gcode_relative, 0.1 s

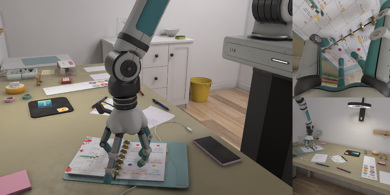R 576 55 30, -5 2 -100, -89 45 5, 60, tips 0 -39 146, 112 -36 130, 22 31 146, -22 30 146, -112 -37 130. Camera 774 603 418, -38 -85 -35, -91 41 1

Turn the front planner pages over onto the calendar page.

G91 G1 X0.0 Y0.0 Z0.0 A0.0 B0.0 C0.0 S59.0
